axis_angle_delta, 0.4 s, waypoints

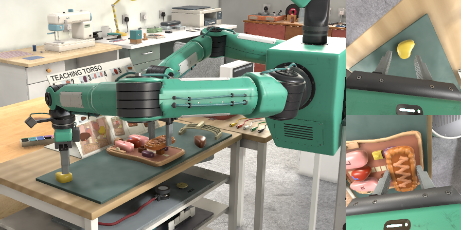R 491 159 853, 0 -1 -100, -99 14 0, 58. L 645 448 836, 0 1 -100, 61 -79 0, 51. Camera -296 1529 1411, 46 -84 -29, -88 -47 0

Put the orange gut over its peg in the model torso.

right position: -0.1 0.0 -0.6; rotation: -0.86 0.33 -0.38 0.3; gripper: 5.4
left position: 0.0 0.0 0.0
